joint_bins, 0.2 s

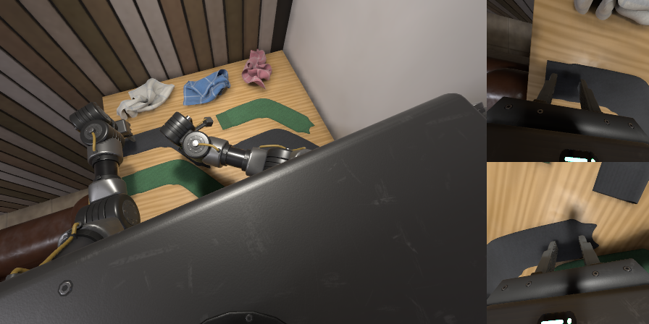R joints 23 -7 -51 76 25 -100 85, 474 -14 853, 9 -15 -98, -87 -50 0, 42. L joints 29 -5 -2 64 19 -81 -21, 631 230 854, 21 -1 -98, -9 -100 0, 41. Torso joints 902. Base. Head -24 68. Camera 102 -23 1572, 34 -15 -93, -41 -91 0

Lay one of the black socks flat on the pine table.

128 128 127 128 128 128 128 97 127 128 128 129 128 128 128 96 128 128 128 128 128 128
